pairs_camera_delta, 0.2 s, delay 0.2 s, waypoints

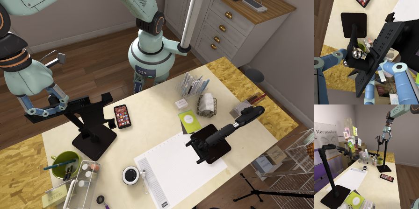R -305 6 433, 1 64 77, 48 68 -56, 40, tips 0 -51 146, 7 14 140, -7 15 140. Camera 827, 7 -50 -87

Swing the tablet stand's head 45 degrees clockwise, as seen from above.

position x=-7 y=+14 z=+8 rotation rx=-2.1 ry=+5.5 rz=+6.9 grip=-14 thumb thumb_x=+0 thumb_y=+40 thumb_z=-10 index index_x=-14 index_y=-18 index_z=-13 middle middle_x=+15 middle_y=-19 middle_z=-13
